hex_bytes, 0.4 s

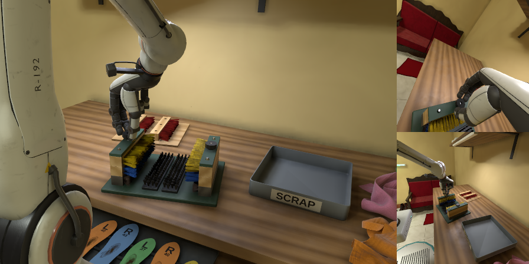R -180 328 799, -2 100 4, -62 -5 78, 26, tips 22 42 177, 34 89 178, 9 89 178, -14 57 94, -31 56 85. Base. Camera 461, 1 38 93, 100 -4 0

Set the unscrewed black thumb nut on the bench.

7FD803803800800800F0680B8867DA7F77867DC80077D7E18007FF7D480B80D7CC800800800
